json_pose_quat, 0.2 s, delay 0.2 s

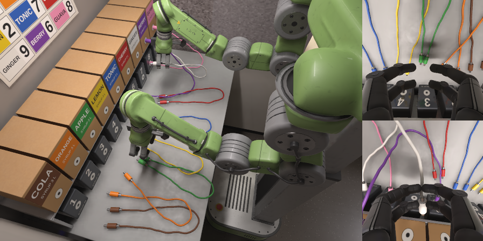R 538 -219 1028, 12 3 -99, -26 97 0, 0, tips 18 -9 131, 18 6 131, -18 13 130, -18 -15 131. L 480 180 998, 10 0 -99, 0 100 0, 24, tips 18 20 131, 18 -20 131, -18 -20 131, -18 20 131. Base. Camera 221 503 1721, 19 -53 -83, -96 -27 -4
{"right": {"position": [0.538, -0.219, 1.028], "rotation": [0.064, -0.130, 0.989, 0.008], "gripper": 0.000, "thumb": [0.018, -0.009, 0.131], "index": [0.018, 0.006, 0.131], "middle": [-0.018, 0.013, 0.130], "ring": [-0.018, -0.015, 0.131]}, "left": {"position": [0.480, 0.180, 0.998], "rotation": [0.052, 0.001, 0.999, -0.002], "gripper": 0.024, "thumb": [0.018, 0.020, 0.131], "index": [0.018, -0.020, 0.131], "middle": [-0.018, -0.020, 0.131], "ring": [-0.018, 0.020, 0.131]}, "base": [0.000, 0.000, 0.000]}

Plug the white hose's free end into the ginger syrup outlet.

{"right": {"position": [0.590, -0.230, 1.041], "rotation": [0.070, -0.007, 0.998, 0.000], "thumb": [0.018, 0.011, 0.115], "index": [0.018, -0.022, 0.107], "middle": [-0.018, -0.015, 0.109], "ring": [-0.018, 0.015, 0.108]}, "left": {"position": [0.480, 0.180, 0.997], "rotation": [0.052, 0.002, 0.999, -0.002], "thumb": [0.018, 0.021, 0.131], "index": [0.018, -0.019, 0.130], "middle": [-0.018, -0.019, 0.130], "ring": [-0.018, 0.020, 0.130]}}
